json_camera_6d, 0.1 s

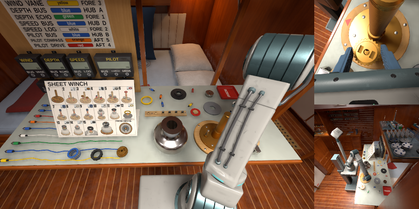R 363 99 637, -41 79 46, -54 -62 57, 55. Base. Head -1 47. Camera 647, 0 -68 -73
{"arm": {"position": [0.363, 0.099, 0.637], "rotation": [-0.734, 0.010, -0.679, -0.538, -0.619, 0.572], "gripper": 0.055}, "base": [0.000, 0.000, 0.000], "head": [-0.014, 0.823]}

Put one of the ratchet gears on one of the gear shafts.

{"arm": {"position": [0.357, 0.109, 0.641], "rotation": [-0.744, -0.004, -0.668, -0.516, -0.631, 0.579], "gripper": 0.045}, "base": [0.000, 0.000, 0.000], "head": [-0.014, 0.823]}
